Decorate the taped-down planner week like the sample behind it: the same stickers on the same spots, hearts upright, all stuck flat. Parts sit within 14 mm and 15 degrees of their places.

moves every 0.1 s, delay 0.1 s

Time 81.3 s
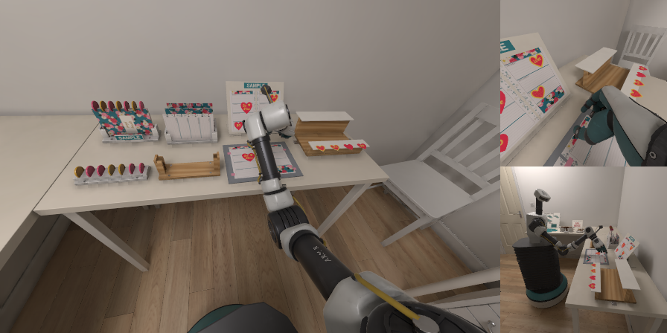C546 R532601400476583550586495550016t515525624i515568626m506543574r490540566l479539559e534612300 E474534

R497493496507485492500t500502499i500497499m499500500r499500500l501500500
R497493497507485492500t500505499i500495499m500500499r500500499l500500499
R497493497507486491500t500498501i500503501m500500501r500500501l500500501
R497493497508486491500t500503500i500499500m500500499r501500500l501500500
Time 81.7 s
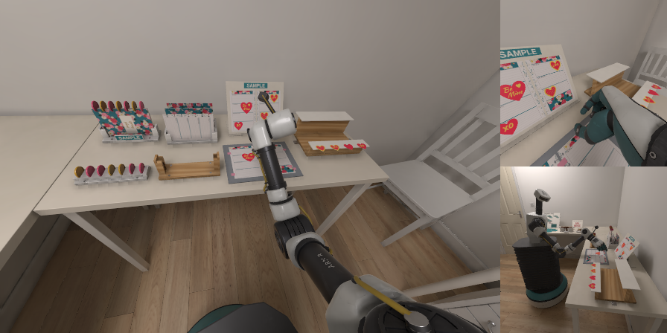C546 R531599400475581553572479566009t515529624i516563624m506543573r490540565l479539559e539617296 E474534

R496494496508486491500t500498501i499503501m500500501r500500501l500500501
R497494496508487491500
R497494496509487491500
R497494496509487491500t500499500i500501500
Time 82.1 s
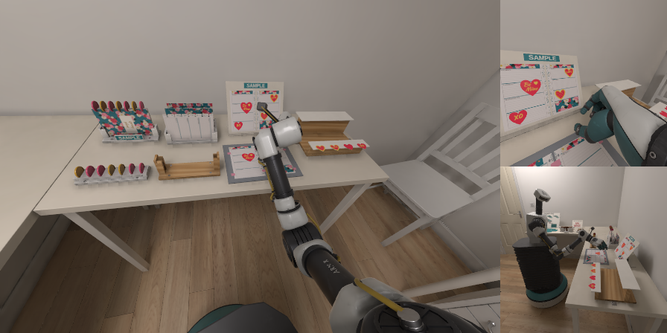C546 R530597399475579556556464575012t515528625i515566625m506543574r490540566l478539560e544619293 E474534

R497494496509487491500
R497494496509487490500
R497495496509488490500
R497495496510488490500
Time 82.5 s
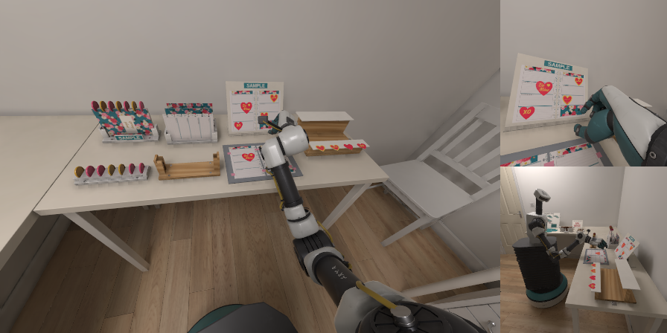C546 R528595398475574562531445578013t515527625i515567625m506543574r490540566l478539560e554622287 E474534

R496495496510488491500
R497495497511488491500
R497495497511488491500
R497495496511488491500
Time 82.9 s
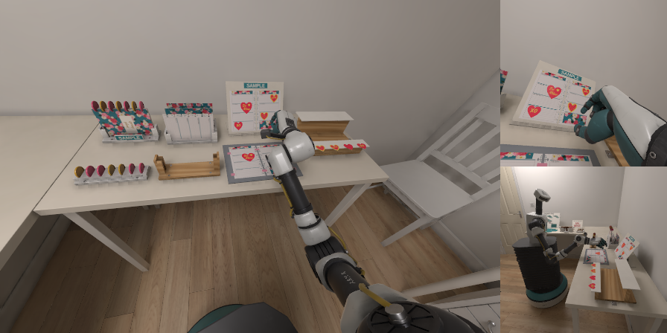C546 R527593397474568569509431572013t515527625i515567625m506543574r490540566l478539560e563622284 E474534

R497495496512489491500
R497496496512489491500
R497496496512489492500
R498495496512490493500
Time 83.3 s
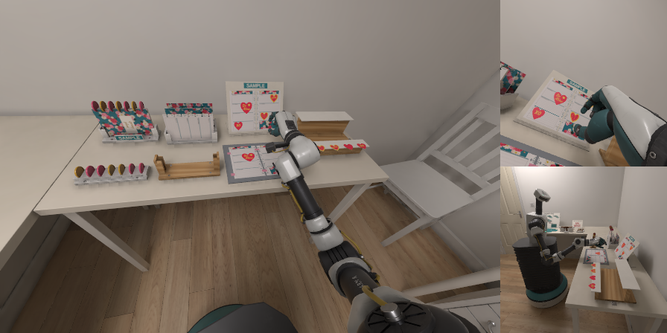C546 R526592396471559575488420559013t515527625i515567625m506543574r490540566l478539560e571621281 E474534

R499496497508494496500
hold
R499498499
hold
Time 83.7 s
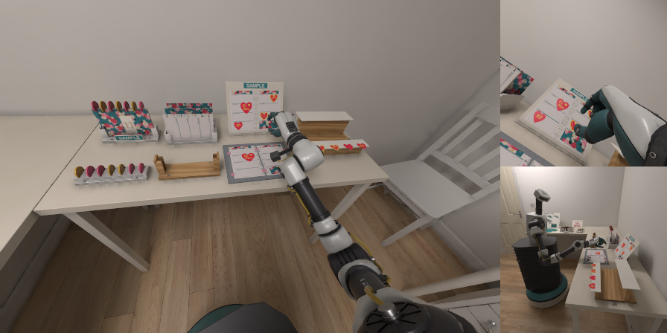C546 R525591396468554578480416550013t515527625i515567625m506543574r490540566l478539560e573620280 E474534

B500500499
B499502491
B497505476
B496509459
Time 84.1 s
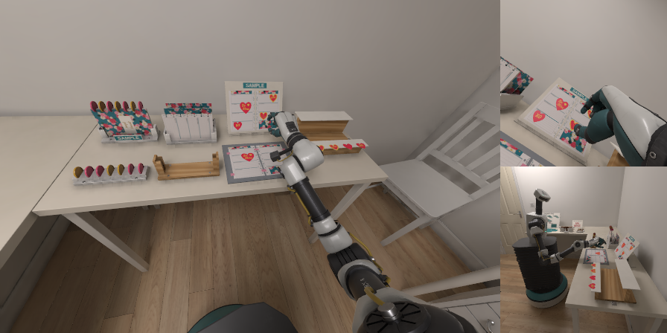C546 R525591396468554578480416550013t515527625i515567625m506543574r490540566l478539560e574620278 E474534

B495512446
B494515437
B493515434
B493514435
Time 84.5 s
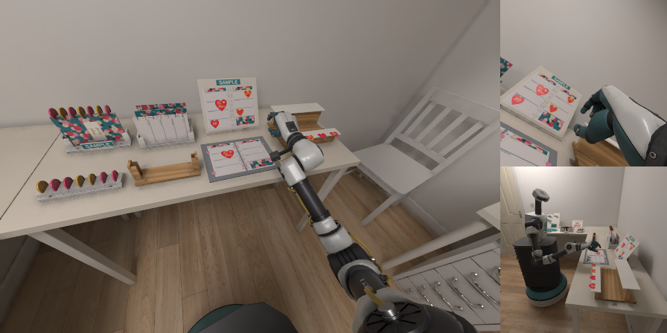C546 R525591395468554578480416550013t515527625i515567625m506543574r490540566l478539560e574620277 E474534

B494513443
B495511454
R499499500500500499500 B497507468
B499503485
